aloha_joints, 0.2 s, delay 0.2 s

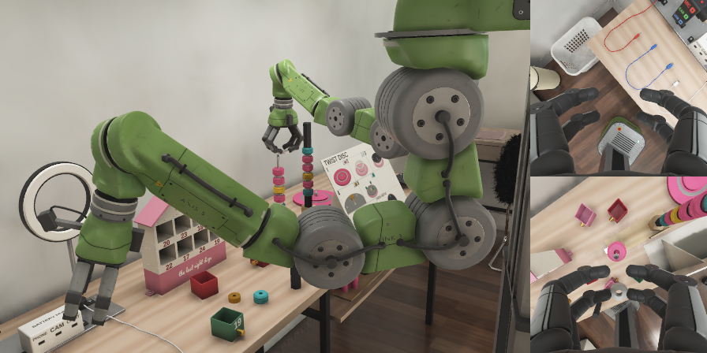R joints 35 38 48 29 126 140 -136, 569 -537 310, 8 -7 -99, -67 -74 0, 19, tips 18 -18 131, 18 17 131, -18 18 131, -18 -18 130. L joints 23 -13 82 59 123 139 -135, 517 399 308, 29 19 -94, 54 -84 0, 52, tips 18 34 133, 18 -33 133, -18 -34 133, -18 34 133. Torso joints 749. Base. Camera 40 833 674, 38 -88 -29, -92 -39 -4
[0.406, -0.229, 1.436, 1.032, 2.155, 2.425, -2.359, 0.41, 0.018, 0.034, 0.133, 0.018, -0.033, 0.133, -0.018, -0.034, 0.133, -0.018, 0.034, 0.133, 0.605, 0.665, 0.837, 0.502, 2.194, 2.439, -2.378, 0.15, 0.018, -0.018, 0.131, 0.018, 0.017, 0.131, -0.018, 0.018, 0.131, -0.018, -0.018, 0.130, 0.749, 0.000, 0.000, 0.000]

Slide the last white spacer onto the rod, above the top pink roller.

[0.406, -0.229, 1.436, 1.031, 2.154, 2.424, -2.358, 0.41, 0.018, 0.034, 0.133, 0.018, -0.033, 0.133, -0.018, -0.034, 0.133, -0.018, 0.035, 0.133, 0.605, 0.715, 0.784, 0.493, 2.212, 2.414, -2.360, 0.15, 0.018, -0.018, 0.131, 0.018, 0.018, 0.131, -0.018, 0.012, 0.128, -0.018, -0.012, 0.128, 0.749, 0.000, 0.000, 0.000]
